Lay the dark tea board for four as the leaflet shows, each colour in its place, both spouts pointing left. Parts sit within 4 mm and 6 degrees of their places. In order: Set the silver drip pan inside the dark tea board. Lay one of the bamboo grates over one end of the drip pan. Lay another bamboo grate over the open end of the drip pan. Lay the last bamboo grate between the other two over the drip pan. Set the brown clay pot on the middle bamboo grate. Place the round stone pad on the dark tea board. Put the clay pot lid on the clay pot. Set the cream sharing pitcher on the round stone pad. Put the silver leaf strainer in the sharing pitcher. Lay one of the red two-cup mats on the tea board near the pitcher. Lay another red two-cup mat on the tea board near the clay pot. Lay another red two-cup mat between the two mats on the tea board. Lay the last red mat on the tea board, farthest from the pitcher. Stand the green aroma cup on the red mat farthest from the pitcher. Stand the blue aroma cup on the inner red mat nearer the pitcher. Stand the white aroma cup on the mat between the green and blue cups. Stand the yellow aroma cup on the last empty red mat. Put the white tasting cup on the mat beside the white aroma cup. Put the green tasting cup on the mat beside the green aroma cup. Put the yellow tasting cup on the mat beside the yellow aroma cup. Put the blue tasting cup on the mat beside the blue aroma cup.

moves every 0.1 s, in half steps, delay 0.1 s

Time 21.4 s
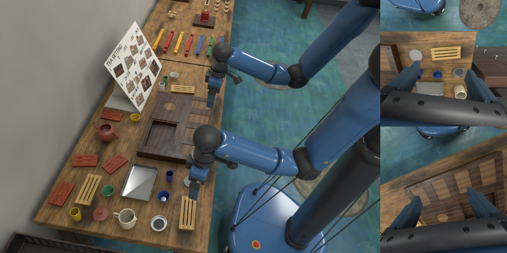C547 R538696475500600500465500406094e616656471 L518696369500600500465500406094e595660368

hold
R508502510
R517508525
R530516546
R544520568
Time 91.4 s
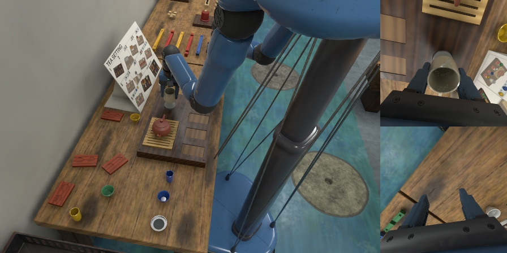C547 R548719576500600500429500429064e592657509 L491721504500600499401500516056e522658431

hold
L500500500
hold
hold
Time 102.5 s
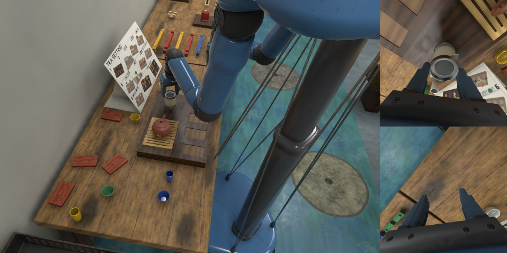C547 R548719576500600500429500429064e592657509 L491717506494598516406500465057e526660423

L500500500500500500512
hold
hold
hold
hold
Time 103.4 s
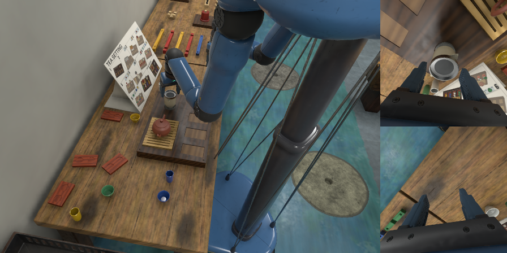C547 R548718575500600500429500429064e592657509 L491717506494598516406500465069e526660423

R465412467504500507500 L490442500500496500500
R450404451506500508500 L473424494500490500500
R440404441508500510500 L451414488500482498500
R433408437508500510500 L431412486503476497500
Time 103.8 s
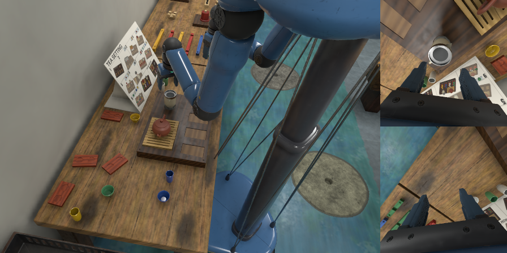C547 R539698567495600504429499429064e592658505 L487702505493598516409500459069e525660424

R429416436508500510500 L418418483503470497500
R436428442506500510500 L410426481503466497500
R451448455504500509500 L406434482503466497500
R470468472 L404438481502466499500
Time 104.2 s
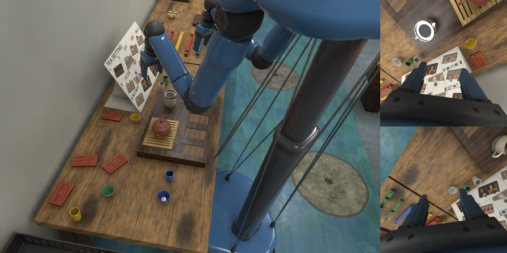C547 R526682555488599510429498429064e588658502 L471687502492598517419504442069e517658430

R488486489501500502500 L402440479504464499500
L400442478506462499500
L400444478506464499500
L398444478506464501500
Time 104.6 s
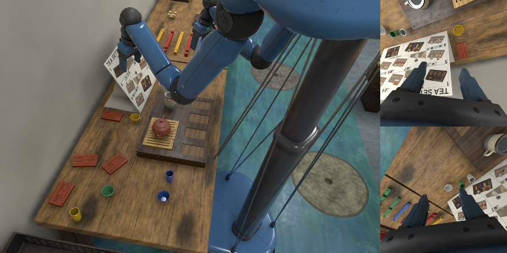C547 R523678552485598511429498429064e587657501 L446672497489598519441508420069e505653436

L398444480507464504500
L400444480507464504500
L406446480504466499500
L420452481503470497500
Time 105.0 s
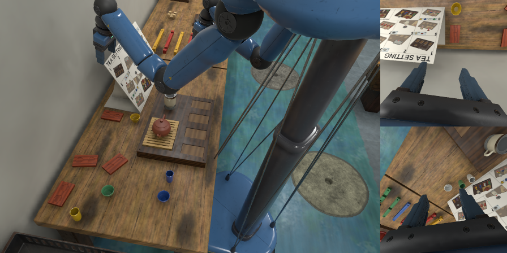C547 R522678552485598511429497429064e587657501 L423659492483596520464512407069e491646440

L440464486500478498500
L465478492500486500500
L486490497
hold
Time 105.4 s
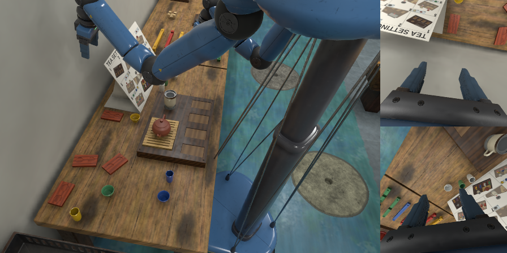C547 R522678552485598511429497429064e587657501 L412653489482597518479514403069e480638442

hold
hold
hold
hold
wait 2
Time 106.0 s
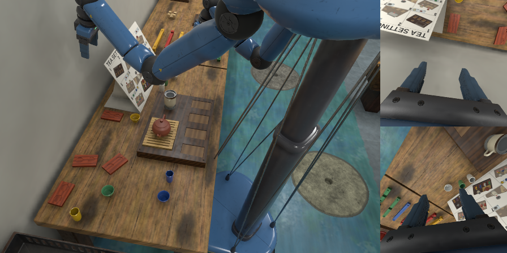C547 R522678552485598511429497429064e587657501 L412653489481597518479514403069e480638442

R500502500 L502502499
R500510500e498510501 L500512498e500512500
R500522500e498524501 L500524500e498524500
R500534500e500536502 L500534500e498534500
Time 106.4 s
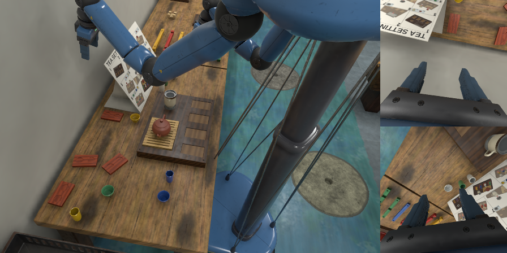C547 R522680552485598511429497429064e587658501 L412655489481597518479514403069e480639442

R500544502e500540500 L500542500e500540500
R500550500e502542499 L500550500e502544499
R500548500e502542499 L500548500e502542499
R500542498e500540500 L502542500e500540500
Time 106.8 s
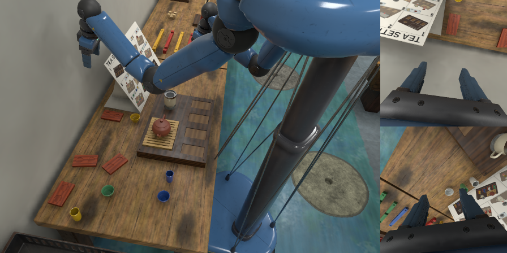C547 R522690552485598511429497429064e587667501 L412665489481597518479514403069e481648442

R500538498e500540500 L502538499e500540500
R500538500e500540500 L500540498e500540500
R500536500e500540502 L500536500e498538500
R500538500e500540502 L500538500e498538501
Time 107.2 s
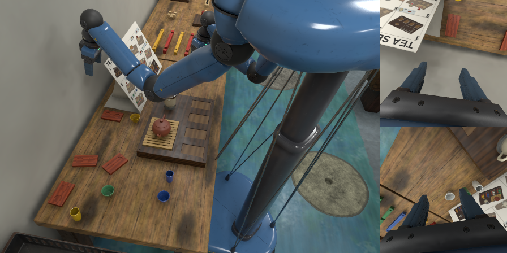C547 R522699552485598511429497429064e587676501 L412674489481597518479514403069e481657442

R500538500e500540502 L500538500e498540500
R502540500e500540500 L500540500e500540500
R502538500e500540500 L500538500e500540500
R500540500e500540500 L500540500e500540500
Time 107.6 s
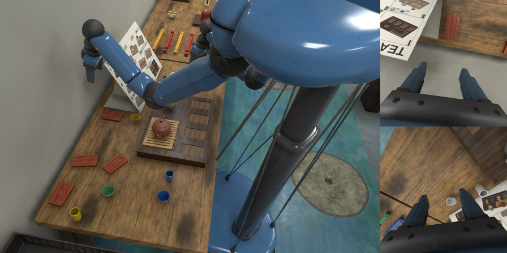C547 R522708552485598511429497429064e587685501 L412683489481597518479514403069e481666442

R500540500e500540500 L500540498e500540500
R500538498e500540500 L502538499e500540500
R500532498e498538501 L502532500e498538501
R500522500e495534505 L500522500e495530503
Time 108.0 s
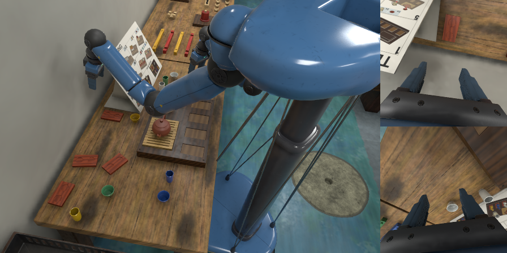C547 R522717552485598511429497429064e587694501 L412692489481597518479514403069e481675442

R500510500e495518503 L500510500e495516503
hold
hold
hold
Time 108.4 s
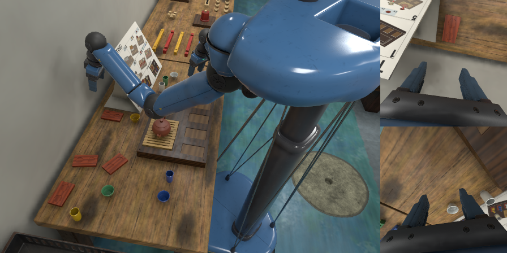C547 R522719552485598511429497429064e586698502 L412694490481597518479514403069e480679442

hold
L500524498496500493500
L503550497491498486500
L505578495485498478500
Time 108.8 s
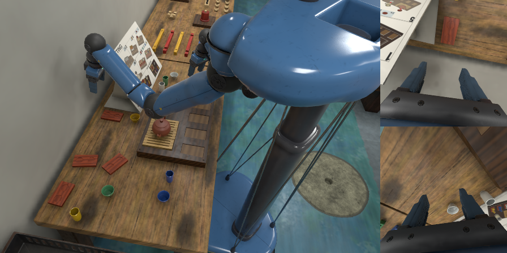C547 R522719552485598511429497429064e587698502 L412698489485598515479512403069e480679442

L506598493482500471500
L506606493482500471500
L506602493483500475500
L505580495490500483500
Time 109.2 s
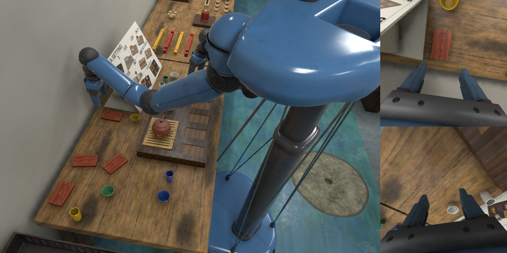C547 R522719552485598511429497429064e587698502 L413716488503600504481504402069e477675444

L505554497494500490500
L502526499
hold
hold
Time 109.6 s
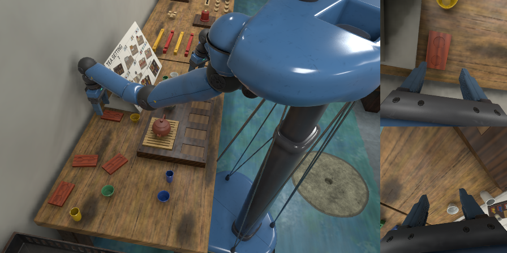C547 R522719552485598511429497429064e587698502 L414729487512599498482500402069e474671446

L505518505
L507536514
L509552521
L509558521
